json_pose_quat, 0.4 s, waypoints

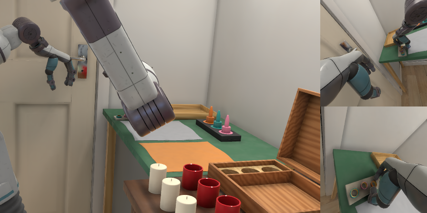R 649 109 809, 3 0 -100, 97 22 3, 13, tips 24 34 134, 26 82 135, 8 54 93. L 428 327 930, 14 2 -99, -99 -8 -14, 58, tips 22 -19 153, 30 -97 155, 6 -97 155. Base. Camera -432 -942 1198, 74 64 -22, 66 -74 8
{"right": {"position": [0.649, 0.109, 0.809], "rotation": [0.010, 0.623, 0.782, 0.009], "gripper": 0.013, "thumb": [0.024, 0.034, 0.134], "index": [0.026, 0.082, 0.135], "middle": [0.008, 0.054, 0.093]}, "left": {"position": [0.428, 0.327, 0.930], "rotation": [0.054, -0.734, 0.675, -0.047], "gripper": 0.058, "thumb": [0.022, -0.019, 0.153], "index": [0.030, -0.097, 0.155], "middle": [0.006, -0.097, 0.155]}, "base": [0.000, 0.000, 0.000]}

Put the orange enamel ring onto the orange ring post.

{"right": {"position": [0.650, 0.109, 0.805], "rotation": [0.011, 0.623, 0.782, 0.010], "gripper": 0.007, "thumb": [0.024, 0.038, 0.134], "index": [0.027, 0.075, 0.135]}, "left": {"index": [0.030, -0.097, 0.154], "middle": [0.006, -0.097, 0.154]}}
